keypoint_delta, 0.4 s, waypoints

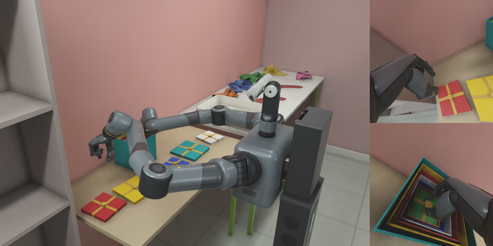R -262 841 1554, 0 100 0, -76 0 65, 9, tips 16 29 123, 25 65 124, 6 44 69, -13 41 61. L -341 705 1186, 0 100 0, 94 0 -34, 17, tips 16 -23 123, 26 -69 125, 6 -44 74, -13 -40 66. Base. Camera 1698, 0 42 91, 100 -1 0

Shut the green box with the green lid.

R500504500493500505506500493t501504499i500496499m500500501r500500501 L500500500505500499496500502t500500500i500500500m500500500r500500500 B500500500
